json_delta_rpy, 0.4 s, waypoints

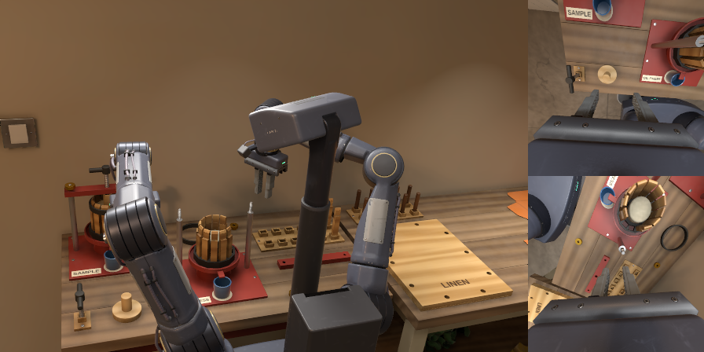R 433 -66 256, 0 0 -100, 83 56 0, 24. L 331 285 212, 0 0 -100, -1 -100 0, 62. Base. Camera -809 387 988, 83 -30 -46, -31 -95 7

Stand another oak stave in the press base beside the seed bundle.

{"right": {"position": {"x": 43.9, "y": -139.8, "z": -13.9}, "rotation": {"roll": 0.0, "pitch": 0.0, "yaw": -16.2}}, "left": {"position": {"x": -0.1, "y": -0.3, "z": 0.0}}, "base": {"forward": -0.1, "left": 0.0, "turn_left": 0.0}}
